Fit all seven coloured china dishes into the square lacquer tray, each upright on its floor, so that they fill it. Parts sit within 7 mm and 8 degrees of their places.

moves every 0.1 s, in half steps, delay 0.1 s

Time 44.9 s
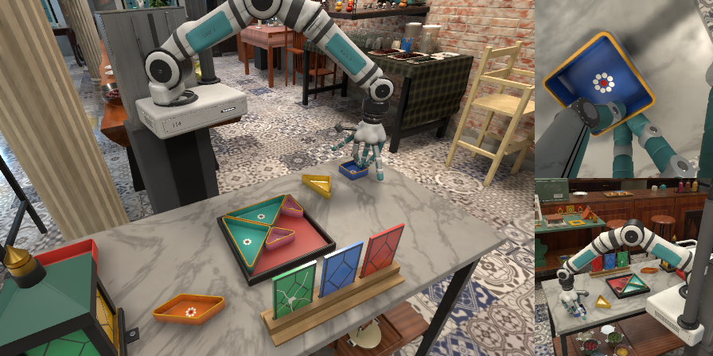C533 R575628461493600496589508546005t500489647i610464632m507508649r494507650l387464629e497505475

Rt500532475i497501503m481476476r518477474l505502505
Rt500533472i494502505m481474474r520475473l506502505
R498496502t500532473i495502504m481474474l506502505
Ri495502504r519475475l506502505
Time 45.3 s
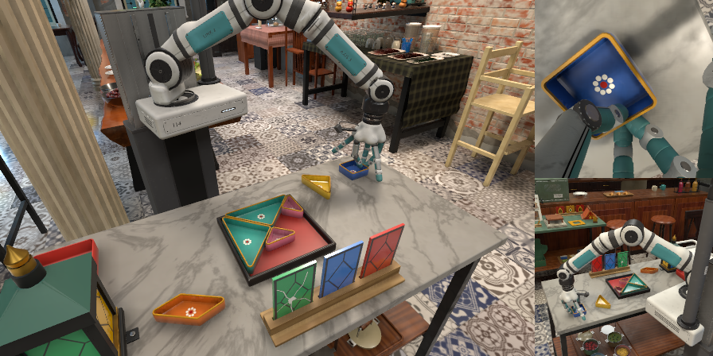C533 R575628461493600496589508546001t500493646i604466637m505507647r494507647l393465634e497505475

Ri495502504l506502505
R496496499l506502504
Rl506502504
Rl507502504
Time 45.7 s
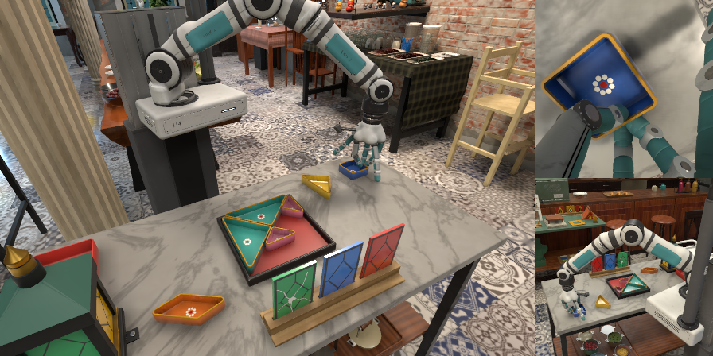C533 R574628461493600496589508546001t500493646i600468640m505507647r494507647l399467639e497505475

R498494502l507502504
R498486502l507502504
R496476499l506502503
R491452493500504500500r519476476l505502502
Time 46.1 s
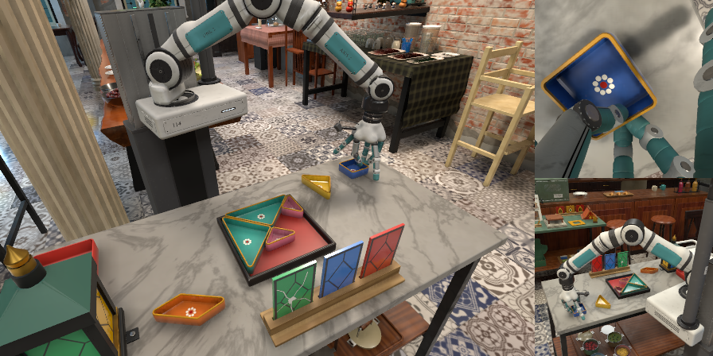C533 R574626461493600496589508546001t500493646i599468640m505507647r494507647l407470643e496505475

R485434482500508500500
R467440463500514500500
R452458442500520502500
R439478424500524502500m481473473
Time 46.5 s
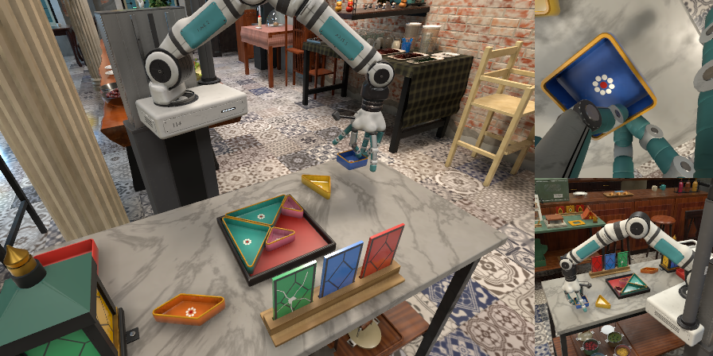C533 R570615455493600497592508538001t500493646i599468640m505507647r494507647l411471645e491497473

R432490415500526500500
R426498410500528500500
R426498410500528500500
R426498410500528502500
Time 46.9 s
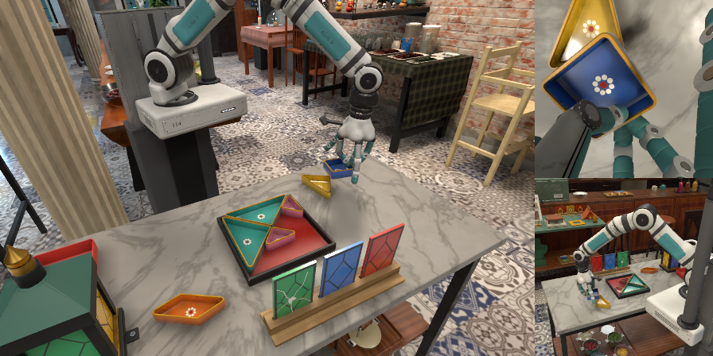C533 R555614436492600499598508519001t500493646i599468640m505507647r494507647l411471645e484490465

R426498412500528502500
R426496412500528500500
R426496410500528500500
R426498410498528502500
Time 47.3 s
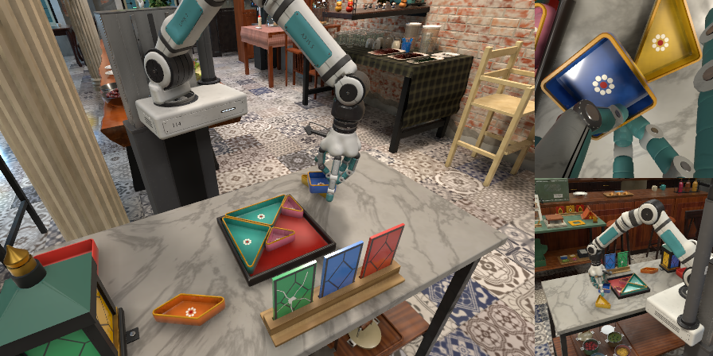C533 R540613417492600501600508498001t500493646i599468640m505507647r494507647l411471645e476487456

R426498410498528502500t499531473m481473472r518477477
R430498415500528500500
R433498419500526500500
R447500435500522502500
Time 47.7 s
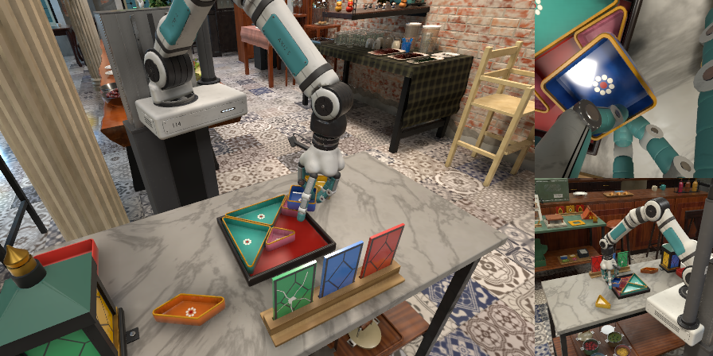C533 R523614395493600503596508475001t500493646i599468640m505507647r494507647l411471645e468486445

R462502456500516502500
R479508477498508500500
R489510490498504500500
R496508499
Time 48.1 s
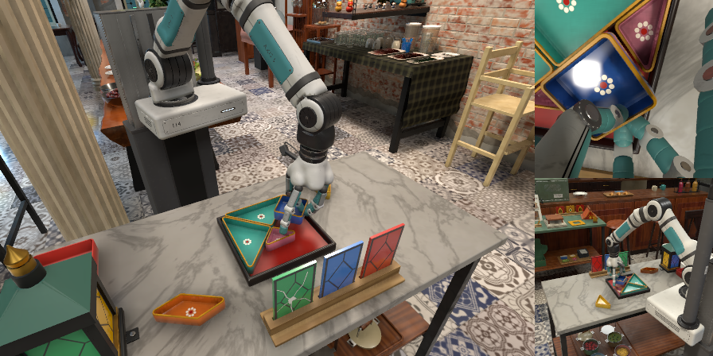C533 R518615388493600503594508467001t500493646i599468640m505507647r494507647l411471645e466487441

hold
hold
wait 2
R498498500500500498500
R498498498501500496500t499531473m480472471r518477478
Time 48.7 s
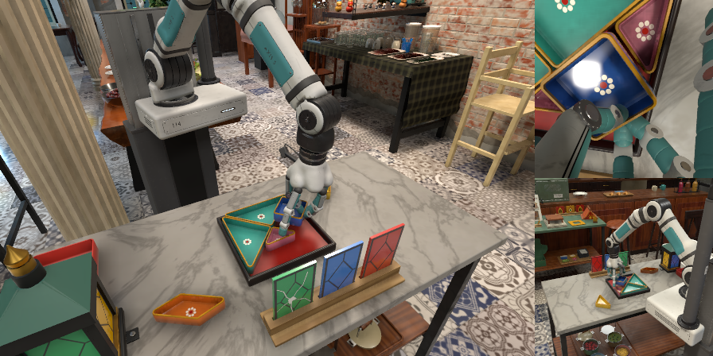C533 R518616388493600503594508467001t500493646i599468640m505507647r494507647l411471645e467488441

R496500499
R496508501t499531473
R496516499t499531473
R498520500t499531473
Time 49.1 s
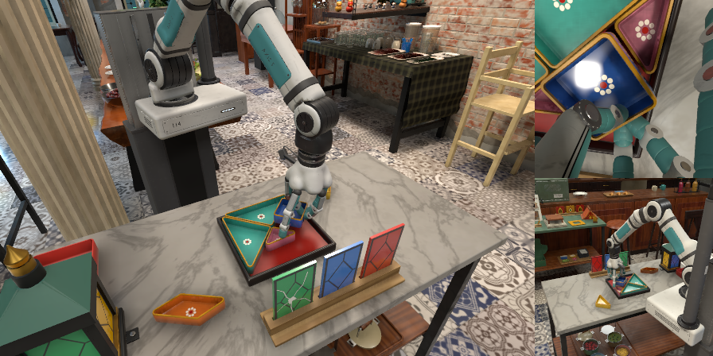C533 R518618388494600503594507467000t500493646i599468640m505507647r494507647l411471645e466488440

R498520500t499531474
R498522502t499531474r518478479
R498522502t499531474
R496518499t499531474
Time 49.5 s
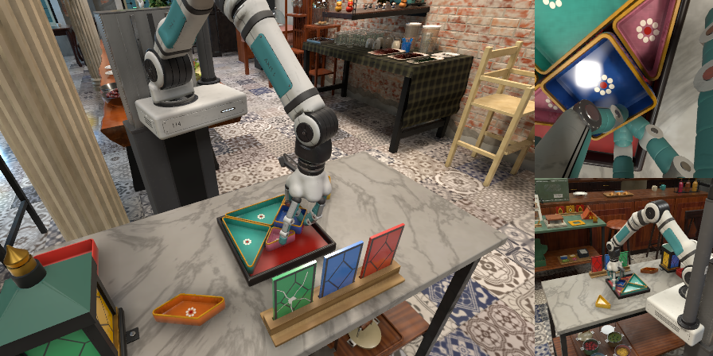C533 R518623388494600503594507467001t500493646i599468640m505507647r494507647l411471645e468491439

R496512499t499531474
R494506501t499531474
R494502501t499525481m484477479r514483485
R496500499t500509495m494492494r505494496
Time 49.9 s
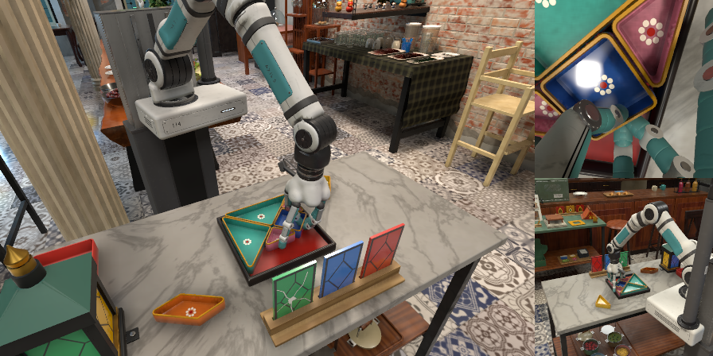C533 R518626388494600503594507467001t500493646i599468640m505507647r494507647l411471645e469492438

Rt500499500m500501500r500501500
hold
Rt500500499m500500499r500500499
Rt500500499m500500499r500500499
Rt500498499i501500499m501502499r499502499l498499499
Rt500495500i505498496m503503500r498503500l491497496
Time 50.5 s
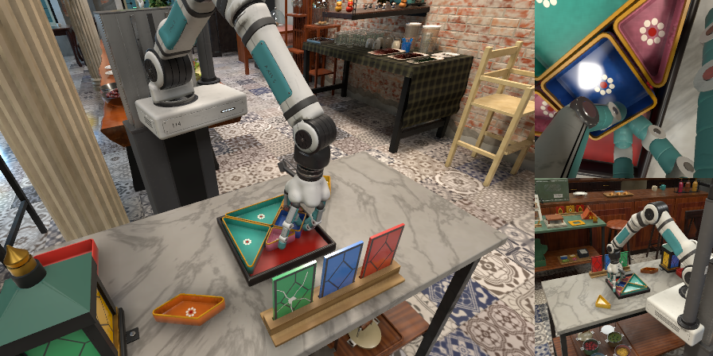C533 R518626388494600503594507467007t500490646i599468640m507509647r492509647l411471645e469493438

Rt500494500i509497493m502503500r499503499l485495491
Rt500496501i508497494
Rt500499501l488496491
R496494501i507497494l490496492
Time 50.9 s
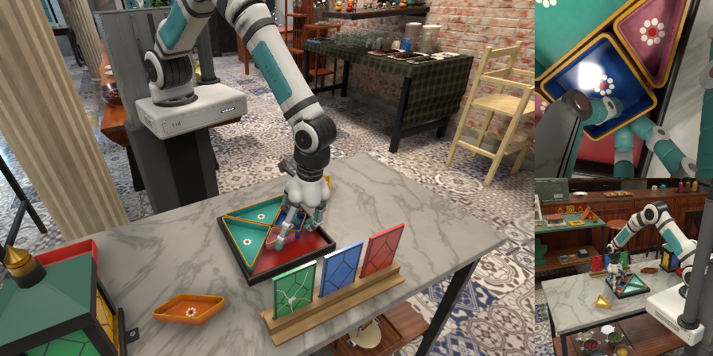C533 R518626388494600503594507467014t500484646i606466636m508512647r491512646l397467637e469493438

Ri506498494l492497494
R498494500i504499496
Ri504499496l498499498
Ri502499498
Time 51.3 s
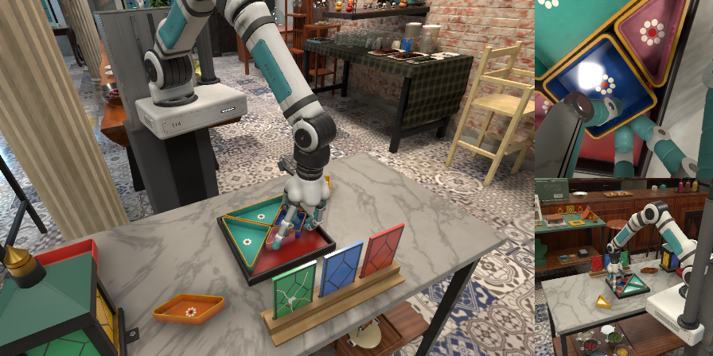C533 R517625388494600503594507467014t500485647i608465634m509512647r491512646l388463630e469492438

Ri505498495
Ri502499498l499500499
R498490502
R497478504i503499498
R502466510500498498500
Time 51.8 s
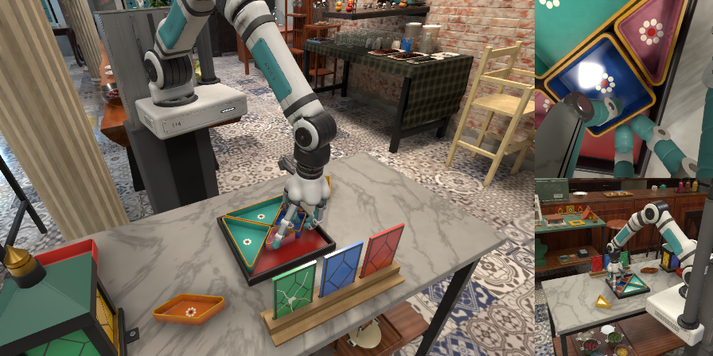C533 R518624388494600503594507467014t500485647i608465634m509512647r491512646l388463629e469492438

R511460524500496500500i504499496
R525472546500494502500i503499497
R538486568500492502500
R546496586502490502500
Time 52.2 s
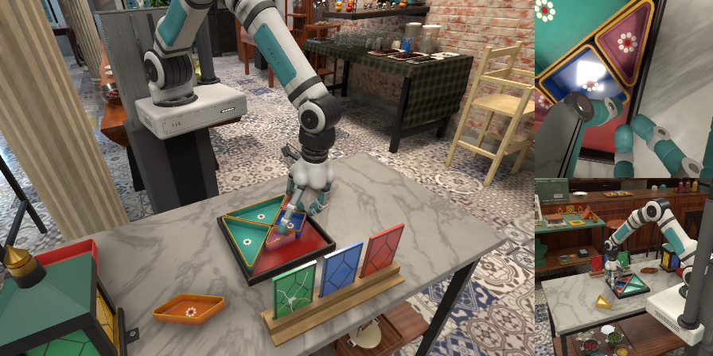C533 R523618398493600503595507471014t500485647i612463630m509512647r491512646l387463629e469487445

R551498595500490502500
R552498597500490500500
R552498599500490500500
R551498595500490502500
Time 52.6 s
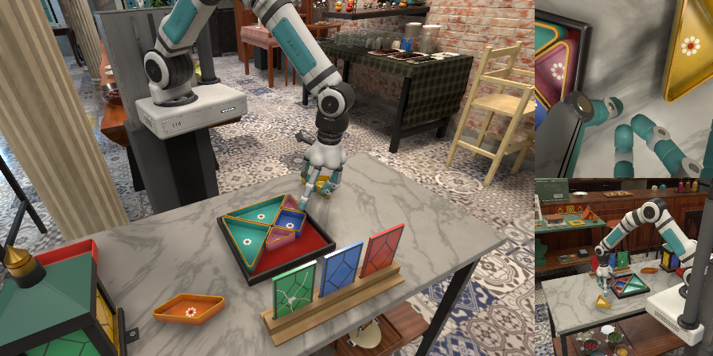C533 R533618416492600502597508477014t500485647i612463630m509512647r491512646l387463629e473486452

R546498586502492502500
R535502566502492500500
R523504546
R513508524500498500500
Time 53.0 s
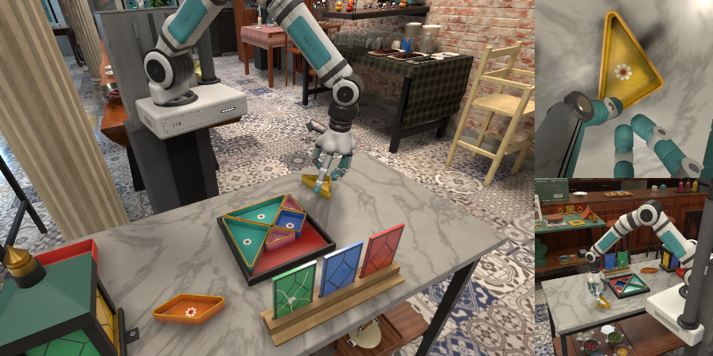C533 R542619433490600501598510484014t500485647i612463630m509512647r491512646l387463629e478487461

R505510509
R500508502
hold
hold
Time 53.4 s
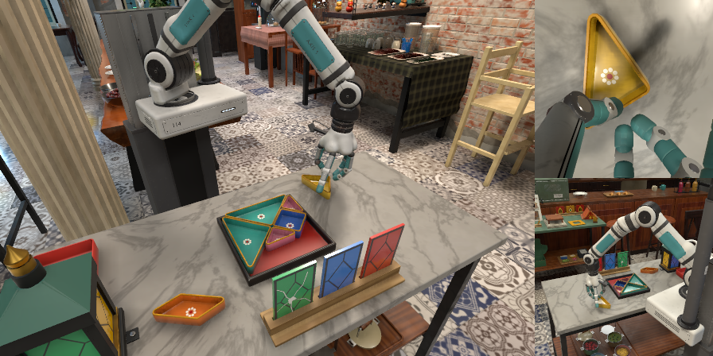C533 R544621435490599501598510484014t500485647i612463629m509512647r491512646l387463629e480488462

hold
R498500502
R498506502500498498500
R496516501
R496524499t500502500m499498500r501499500
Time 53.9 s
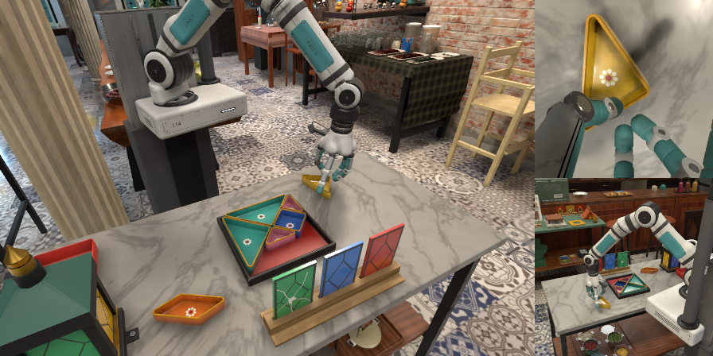C533 R543622435491600501598509485014t500485647i612463629m509512647r491512646l387463629e481488462

R498524500t500505500m497495500r503496500
R498518500t500505500
R498510500t500506500m496495500r503496500
R498504500t500506500m495494502r503496500
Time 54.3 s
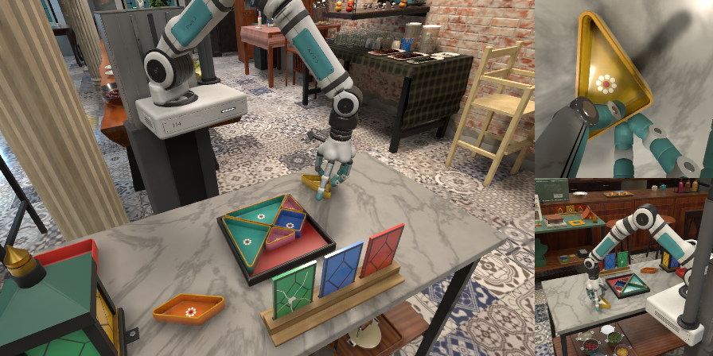C533 R543627435491600501598510485007t500489647i612463629m507509648r493510647l387463629e483491461

Rt500500499m499499499r504495500
Rt500502498m498498497r504495501
Rt500516490i498501502m489485488r508489491l502501502
Rt500529480i494502505m482477481r515481481l505502504
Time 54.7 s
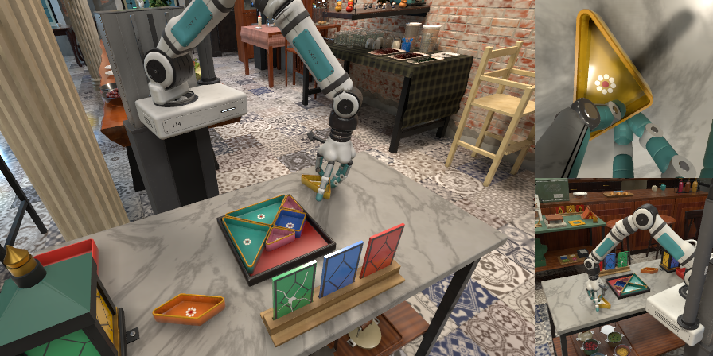C533 R543627435491600501598509485005t500489647i612463630m507508649r494507650l388463629e483491461

R498496502t500536471m478471473r519475471l506502505
R498488502i494502505l506502505
R498476500500502500500t500533472i494502505r519475474l506502505
R496452489500506500500i494502505m480471472l506502505
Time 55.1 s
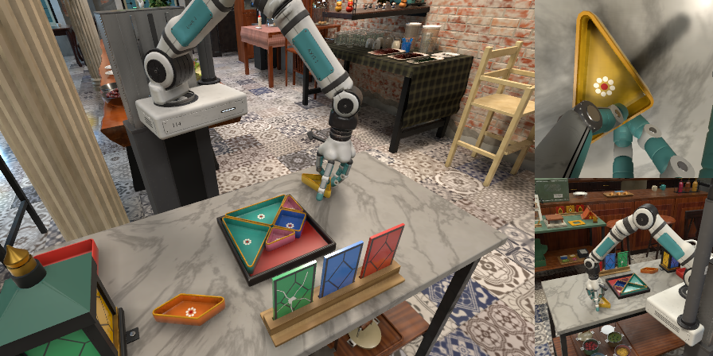C533 R543626435491600501598509485001t500492646i606466635m505507648r494507647l394466634e483491461

R491432476500510500500i494502504l506502504
R483438453500520500500i494502504l506502504
R474460427500532500500i494502504m479470472l507502504
R470480404500540500500i493502504r519475475l507502504
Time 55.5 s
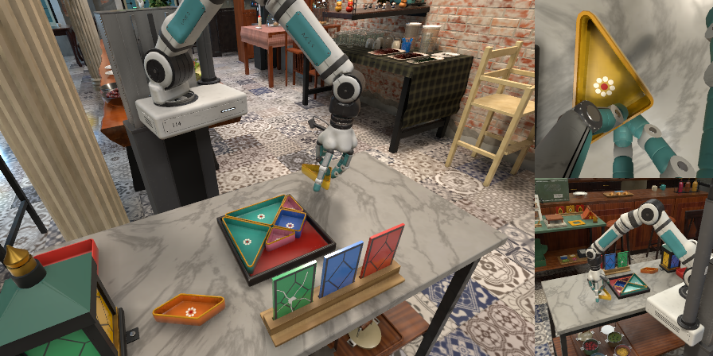C533 R541614428491600502596509473001t500492646i599468640m505507648r494507647l401468640e477486460

R467492394500544500500l507502504
R464498389500544500500m479470471r519476475l506502503
R464498389500544500500i496501502l505502503
R464498389500546500500
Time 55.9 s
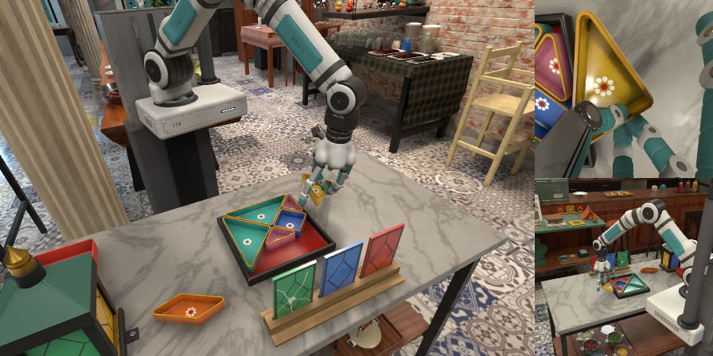C533 R535613404493600505582509443001t500492646i593470643m505507648r494507647l409470644e473488450

R464498389500546500500
R466498392500544500500
R468498400500542500500
R473500421498534502500
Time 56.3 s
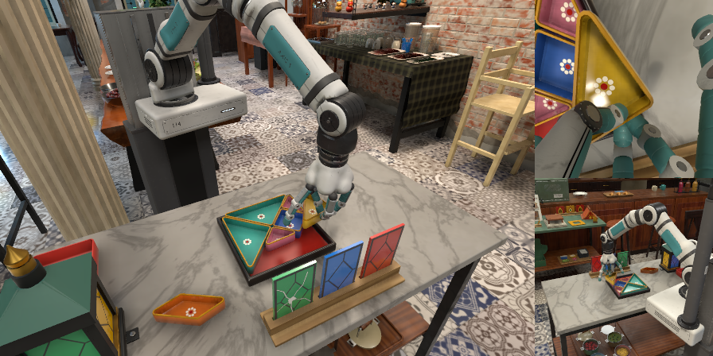C533 R528613380495600508558510419001t500492646i590470645m505507648r494507647l411471645e471494437

R480502442498526502500
R489506468498514500500t499532473i499501500m479469470r519476476
R494512489500506500500
R496508499
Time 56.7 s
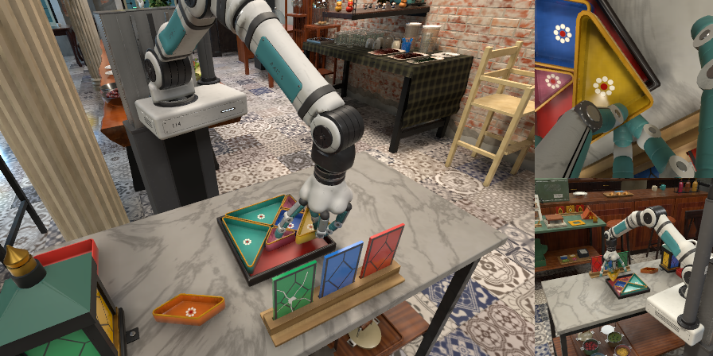C533 R525615370496600509544510411001t500492646i589471645m505507648r494507647l411471645e469500430

hold
hold
R498496502499500496500
R496498501497500491500t499532473m479469469r519477477
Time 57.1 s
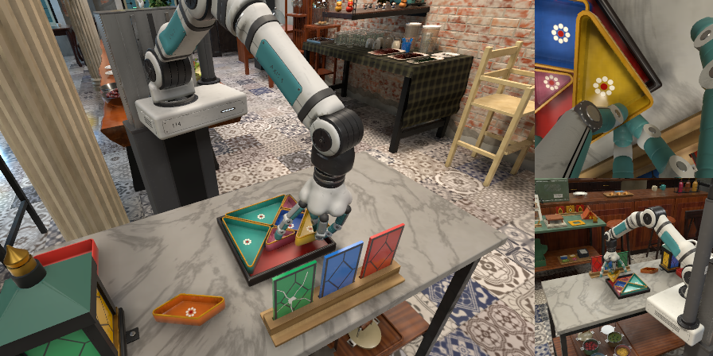C533 R525616370497600508544509410001t500492646i589471645m505507648r494507647l411471645e469500430

R494498501497500491500t499532473
R494500501499500492500t499532473
R496508501t499532473m479468468
R498514500t498532473
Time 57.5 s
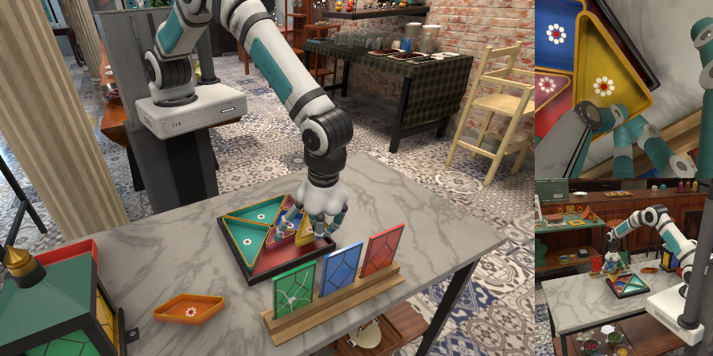C533 R524617370502600507544506410001t500492646i589471645m505507648r494507647l411471645e467498430

R498518502t498532473m478468468
R498522502t498532473
R498522502t498532473r519478478
R498520500t498532473
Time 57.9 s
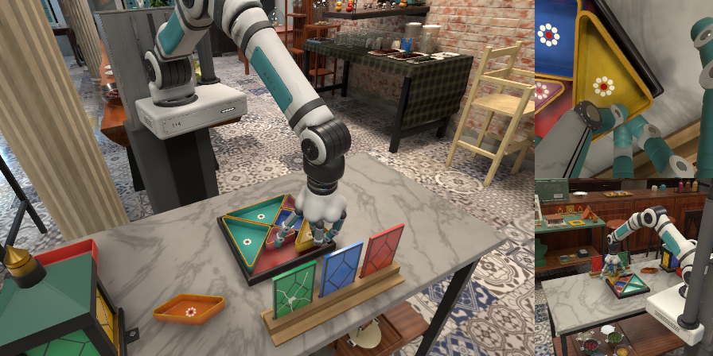C533 R524621370502600507544506410001t500492646i589471645m505507648r494507647l411471645e468500429

R498516500t498532473m478468467
R498512500t498532473
R500506500t498532473
R500504500t499526481m483474477r515483484
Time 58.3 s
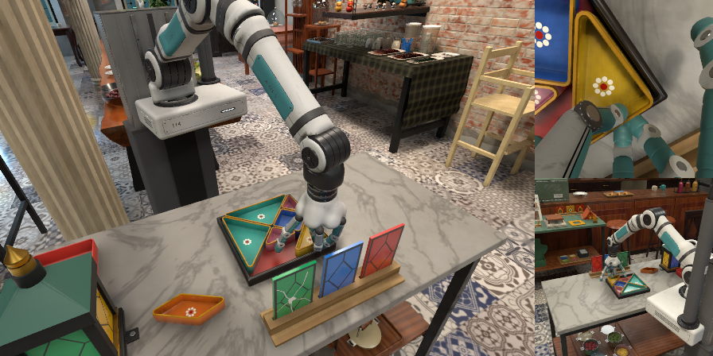C533 R524625370502600507544506410001t500492647i589471645m504506648r494507647l411471645e469502428

R500504500t500509495m494491494r505494496
R500504500t500500499m500501500r500501500
Rt500500499m501501500r500501500
Rt500501499m501502500
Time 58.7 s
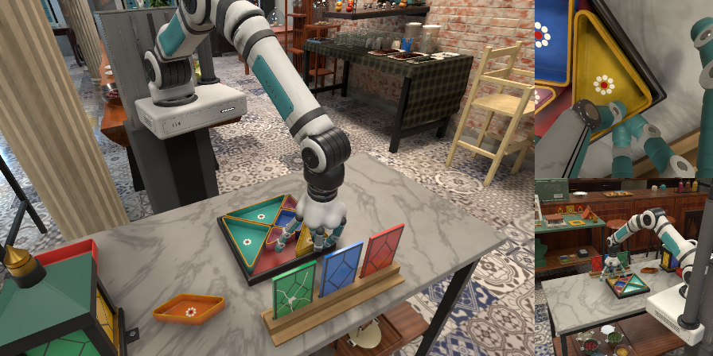C533 R525625370502600507544506410004t500489648i589471645m505506648r492507647l411471645e469503428

Rt500501499m501502500r500502500
Rt500499499m503504500r499504500
Rt500496499i508497496m505508500r498507500l492497496
Rt500496499i513496492m506509500r498508500l487496492
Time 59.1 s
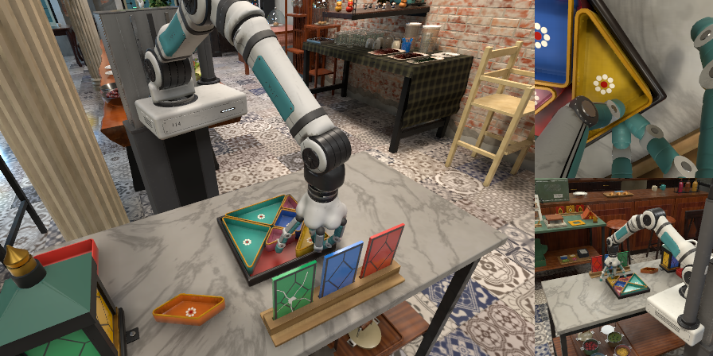C533 R525625370502600507544506410006t500487647i589471645m506507647r492507646l411471645e470503428

Ri513496492m505508500r498508500l484495489
Rt500499500i513496491m504506500r498507501l485495489
R498498500t500501500
R498494500i507497495m501501501l494498495
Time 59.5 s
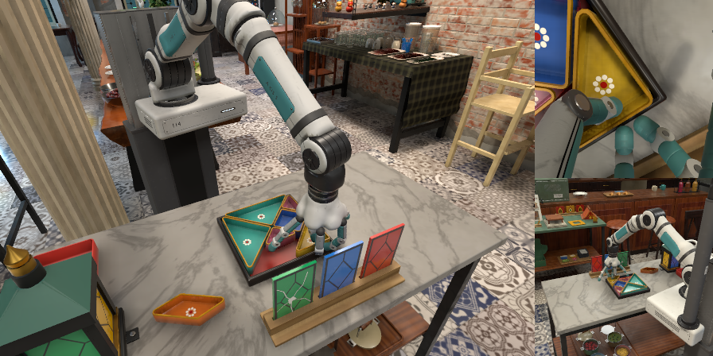C533 R525625370502600507544506410019t500484647i606466635m511516646r491514645l392465633e470503428

Ri506498496m498498501r499503502l496498496
Ri505498496m498496500r500500501
Rm498496500r501496500
hold
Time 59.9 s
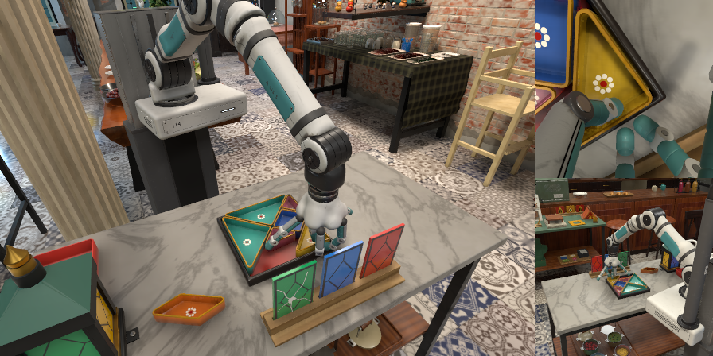C533 R525625370502600507544506410017t500485646i612464630m510513646r490516647l388463629e470503428

R498496502m499499500
R498488502r501496499l499500500
R494478499r502495499
R485468494498504500500r501497499
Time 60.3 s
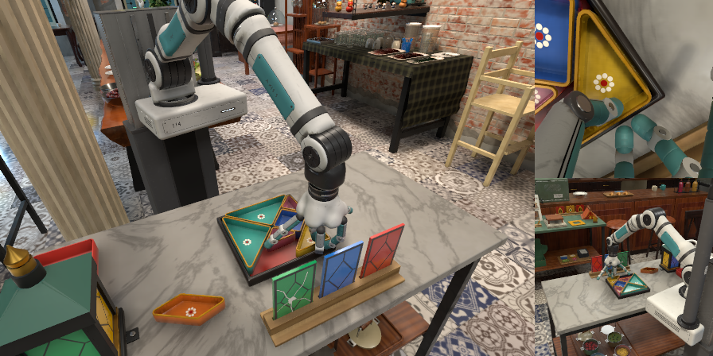C533 R525623370502600507544506410014t500485646i613463629m509512647r491512647l387463628e469502429

R470466483498508500500r500499500
R448476470500512500500r500501500
R428490457500516500500r500501500
R411498446500520502500
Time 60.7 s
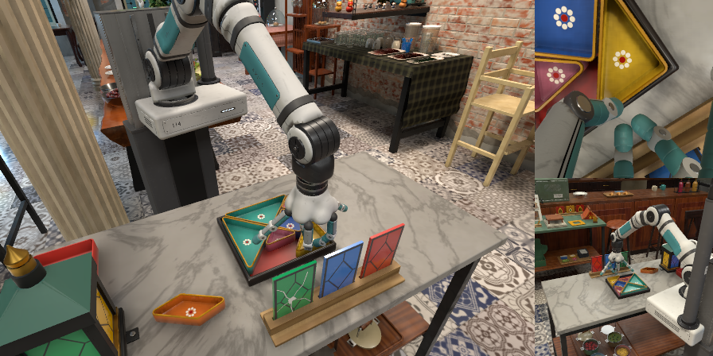C533 R517618365503600506538505407014t500485646i613463629m509512647r491512646l387463629e465498428

R404498441500522502500
R400500440500522502500
R400500440500522502500
R400498440500522502500
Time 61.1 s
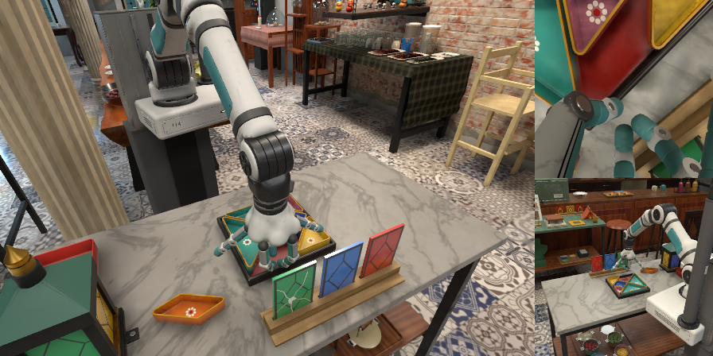C533 R496618352502600506522505403014t500485646i613463629m509512647r491512646l387463629e456498423

R400498440498522502500
R402500441498522502500
R401500443500522502500
R405498443499520504500
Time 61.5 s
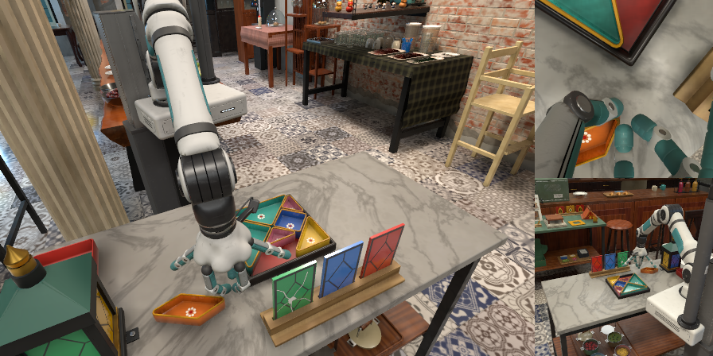C533 R475618338503600505505505400014t500485646i613463629m509512647r491512646l387463629e446500416

R413500449499520504500
R431502459500516502500
R452504473498512500500
R474508486498508502500
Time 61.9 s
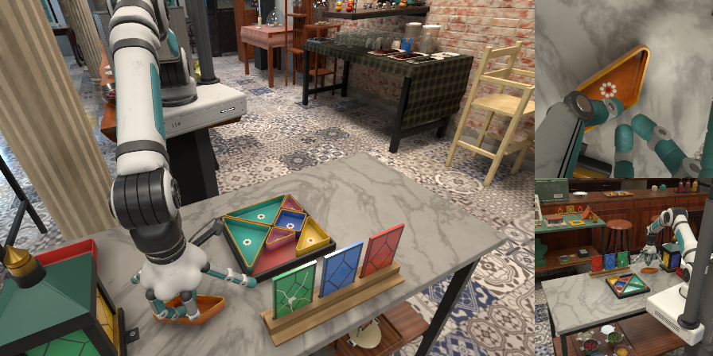C533 R457619327502600505491505401014t500485646i613463629m509512647r491512646l387463629e437505410

R490512497
R500508502500500500500
hold
hold
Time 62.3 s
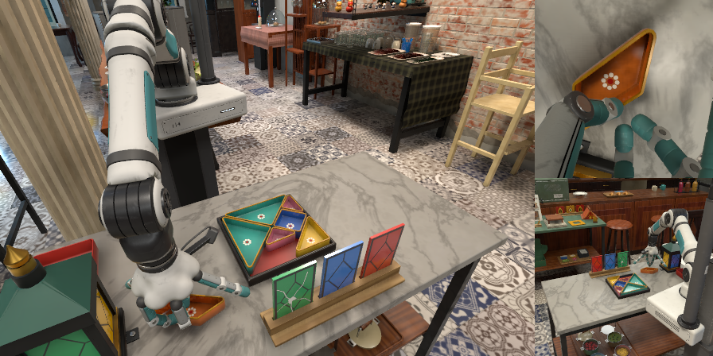C533 R456621326502600505489505401014t500485646i613463629m509512647r491512646l387463629e436507409

R500498502
hold
hold
hold
R502498502
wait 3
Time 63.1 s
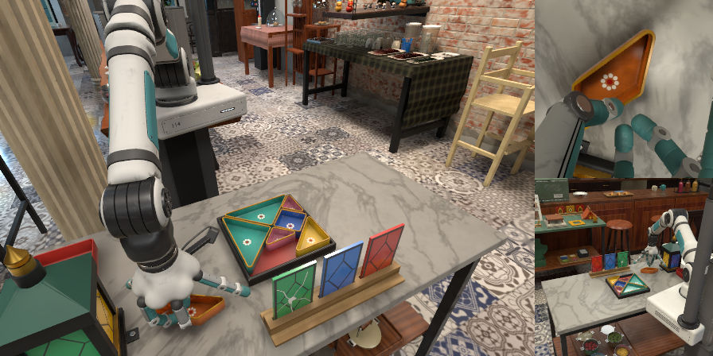C533 R456621326502600505489505401014t500485646i613463629m509512647r491512646l387463629e437507409

R500502502
R499508504500500502500
R497516504
R497520504t500501500m499499500r501499500
R498520502t500505500m497496500r503496500
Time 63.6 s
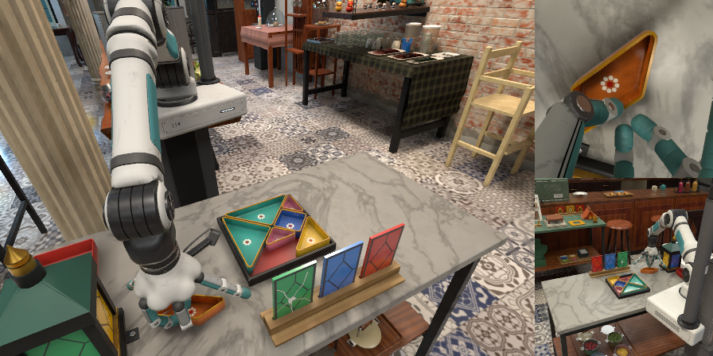C533 R456624326501600505489505401014t500485646i613463629m509512647r491512646l387463629e437508409

R500518502
R500510502t500505500m497496500r503496500
R500504502t500500499m496495500r503495500
Rt500499500m495495501r504495501
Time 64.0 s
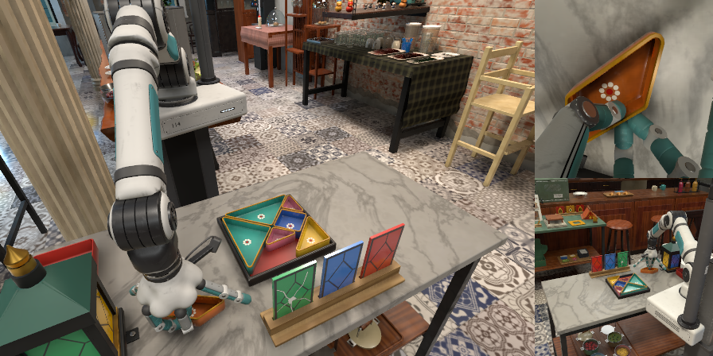C533 R456627326501600505489505401006t500490647i613463629m507509647r493509647l387463629e437510408

Rt500506496m494493497r505494497
Rt500520488i497501502m489486487r511486487l503501503
Rt500530477i494502505m483478475r518478476l506502505
R500496502t500532474i494502505m481476473r519476474l507502506
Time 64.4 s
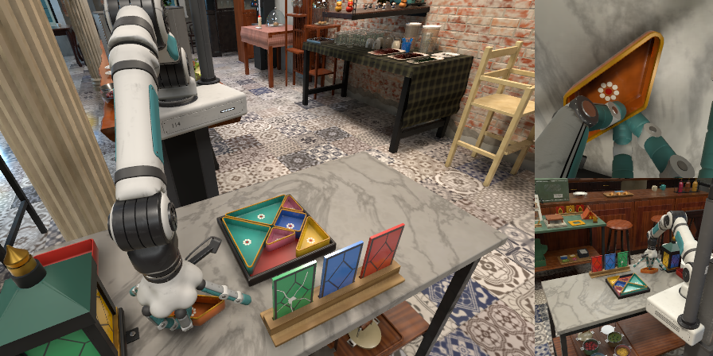C533 R456628327501600505489505401002t500491646i611464631m506506648r494506647l388464630e437510408

R500486500i494502505l506502505
R502472502i494502505l506502505
R509450507500498500500i494502505l506502505
R520432517500492500500i494502504l506502504
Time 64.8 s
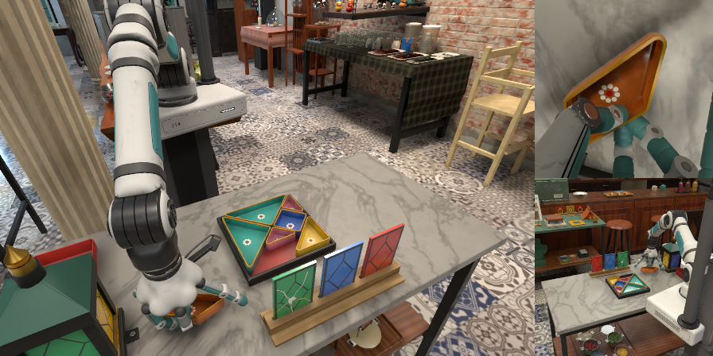C533 R456625326501600504489505401000t500493645i605466636m505507647r495507647l395466636e437509409

R542440531500484500500i494502504
R564460546500476500500
R584480557500472500500t500529476i494502503l504502503
R593492565500470500500l506502503
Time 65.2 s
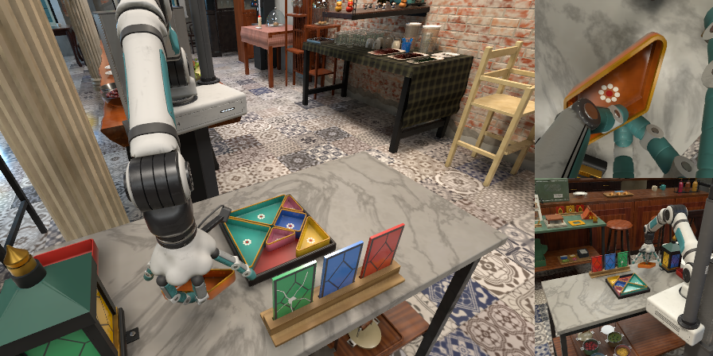C533 R465614333500600504501504400000t500493645i598468641m505507647r495507647l401468640e441500415

R597498567500468500500
R597498567500468500500i495502502r519475475l502501501
R595498565502470500500l503501502
R590498562502470500500l504501502
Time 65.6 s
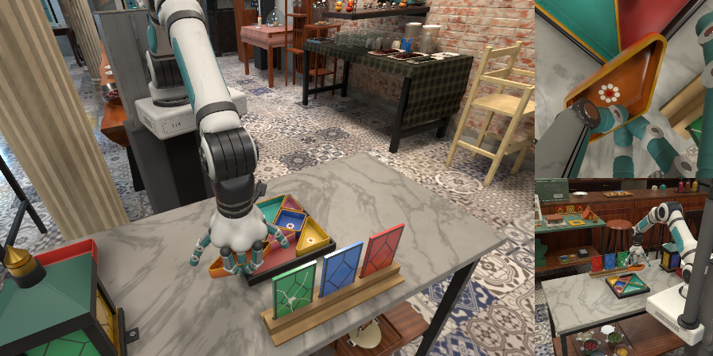C533 R486613347499600504524504403000t500493645i592470643m505507647r495507647l407470643e450495422

R571500551500476500500m482475476l503501501
R549502536500482498500
R526508518500488498500l501500500
R509512507
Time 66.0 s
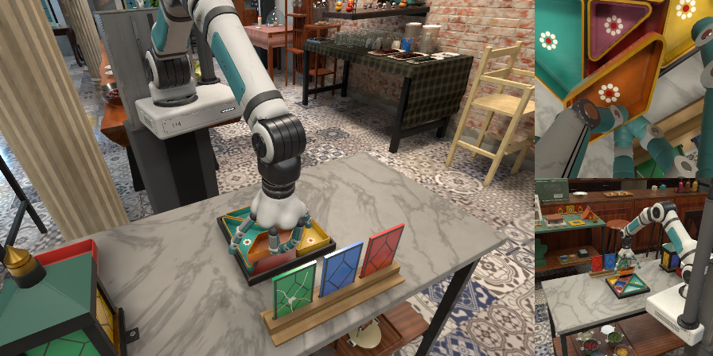C533 R502614358498600503541504409000t500493645i589471645m506507647r495507647l410471645e458494427

R500508502
hold
hold
hold
